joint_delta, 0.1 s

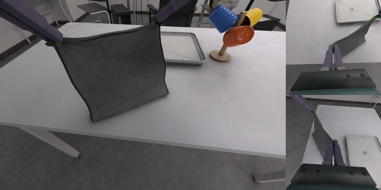R joints 54 91 -74 110 -54 28 -53, 374 -269 214, 57 54 -62, 68 -73 -2, 4. L joints 53 10 -54 99 -142 84 22, 419 -53 213, 45 -41 -80, -68 -74 0, 5. Torso joints 567. Camera 161 -48 298, 51 -40 -76, -62 -79 0

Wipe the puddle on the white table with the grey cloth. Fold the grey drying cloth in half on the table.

R521404514426295562704502 L503472489374494411444502
